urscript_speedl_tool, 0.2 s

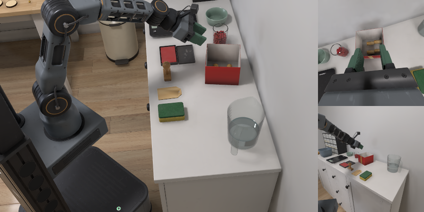R 80 921 1116, 82 57 -5, -7 1 -100, 42. Camera 1129, -6 76 65, 100 8 0

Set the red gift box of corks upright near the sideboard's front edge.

speedl(in_tool([-0.026, -0.192, 0.112, -0.16, -0.19, 0.06]), a=5)
rq_move(142)
